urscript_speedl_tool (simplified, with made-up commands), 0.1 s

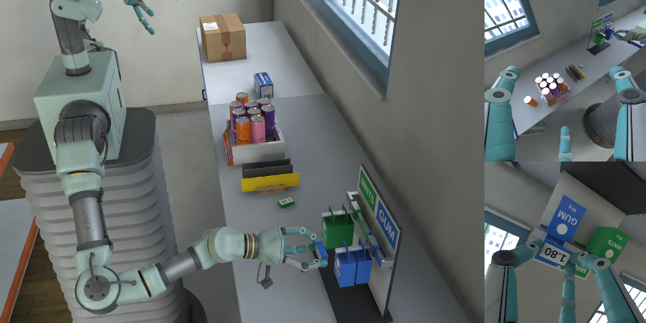R 141 846 834, 96 23 15, -15 -3 99, 34, tips 0 -47 149, 7 13 147, -6 13 147. L -299 497 1591, 74 58 -34, -15 -34 -93, 142, tips 0 82 147, 71 -41 147, -71 -41 147. Base. Camera 1047, -2 57 82, 100 4 0

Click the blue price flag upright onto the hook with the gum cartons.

right: speedl(in_tool([-0.008, -0.002, 0.028, 0.01, -0.01, -0.06]), a=5)
right: rq_move(220)
right: set_thumb([0.000, 0.000, 0.000])
right: set_index([0.000, 0.000, 0.000])
right: set_middle([0.000, 0.000, 0.000])
left: speedl(in_tool([0.000, 0.000, 0.000, 0.00, 0.00, 0.00]), a=5)
left: rq_move(0)
left: set_thumb([0.000, 0.000, 0.000])
left: set_index([0.000, 0.000, 0.000])
left: set_middle([0.000, 0.000, 0.000])
set_base([0.000, 0.000, 0.00])
